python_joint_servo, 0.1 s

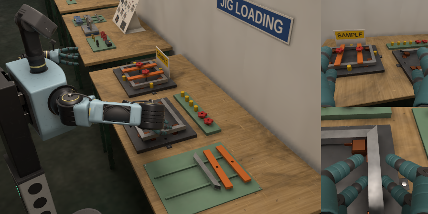R joints 88 48 -120 127 -160 83 25, 491 -201 63, 73 -23 -65, -30 -95 0, 29, tips 19 -22 131, 19 23 131, -19 16 133, -19 -16 132. L joints -28 15 67 134 -73 71 -136, 354 401 266, 90 -42 -12, -42 -91 1, 112, tips 19 66 131, 19 -66 131, -19 -66 131, -19 66 131. Torso joints 725. Base. Camera -237 -1208 966, 48 69 -54, 80 -60 -4
right.servo_j([1.539, 0.829, -2.087, 2.212, -2.789, 1.452, 0.437])
right.gripper.move(0.029)
right.move_thumb(0.019, -0.022, 0.131)
right.move_index(0.019, 0.023, 0.131)
right.move_middle(-0.019, 0.016, 0.133)
right.move_ring(-0.019, -0.016, 0.132)
left.servo_j([-0.497, 0.264, 1.168, 2.345, -1.276, 1.244, -2.374])
left.gripper.move(0.112)
left.move_thumb(0.019, 0.066, 0.131)
left.move_index(0.019, -0.066, 0.131)
left.move_middle(-0.019, -0.066, 0.131)
left.move_ring(-0.019, 0.066, 0.131)
torso.move(0.725)
base.move(0.000, 0.000, 0.000)

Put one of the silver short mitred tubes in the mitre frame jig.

right.servo_j([1.516, 0.807, -2.089, 2.189, -2.799, 1.455, 0.455])
right.move_middle(-0.019, 0.007, 0.130)
right.move_ring(-0.019, -0.006, 0.129)
left.servo_j([-0.497, 0.263, 1.169, 2.345, -1.275, 1.245, -2.375])
